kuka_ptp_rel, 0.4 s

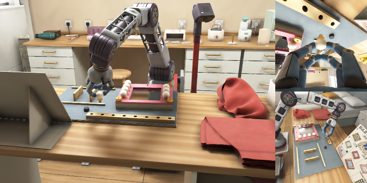R joints 15 33 73 -23 99 48, 809 -233 920, -49 -27 -83, 48 -88 0, 23, tips 18 -20 146, 18 20 146, -18 6 142, -18 -6 142. Torso joints 180. Base. Camera 1786 86 1314, -92 -15 -37, -15 99 -2

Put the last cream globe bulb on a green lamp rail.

PTP_REL {A1 -5.39, A2 -11.94, A3 16.46, A4 3.80, A5 -1.45, A6 8.65}
GRIP(8.4)
